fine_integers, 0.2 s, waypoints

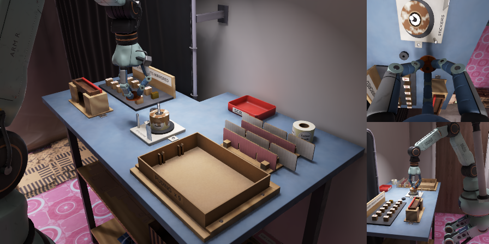R 389 259 109, 0 0 -100, -91 42 0, 18, tips 0 -17 146, 14 8 145, -15 8 145. Base. Camera -21 -557 481, 52 71 -47, 80 -60 -3
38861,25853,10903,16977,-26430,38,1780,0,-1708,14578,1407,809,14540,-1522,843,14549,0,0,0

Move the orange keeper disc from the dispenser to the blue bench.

37604,28827,7621,16037,-27003,33,311,0,-643,14079,75,39,13756,-69,34,13749,-6,-7,0
